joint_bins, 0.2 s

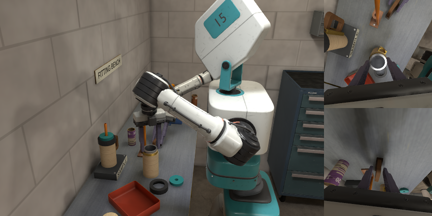R joints 104 83 -123 116 -67 49 124, 394 -265 36, 15 55 -82, -96 27 0, 36. L joints 123 4 -114 97 -57 68 20, 381 -31 142, 0 0 -100, -87 -50 0, 61. Torso joints 355. Base. Camera 161 956 748, 15 -91 -39, -99 -16 -1

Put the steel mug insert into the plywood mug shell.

128 128 128 128 128 128 128 71 126 127 127 128 126 126 129 101 128 128 128 128
